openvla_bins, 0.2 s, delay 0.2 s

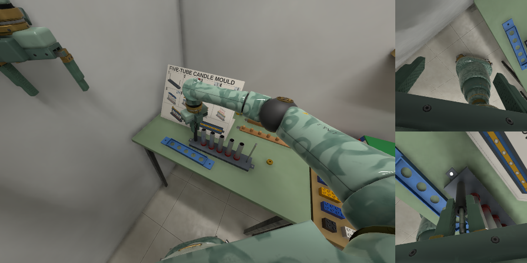R -12 -15 642, 2 67 74, 84 -41 35, 17. L -362 -114 341, -1 67 74, 98 -15 14, 110. Base. Camera 1378, 0 -67 -74

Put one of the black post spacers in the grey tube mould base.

128 128 128 128 128 128 74 128 128 128 128 128 128 255 128 128 128
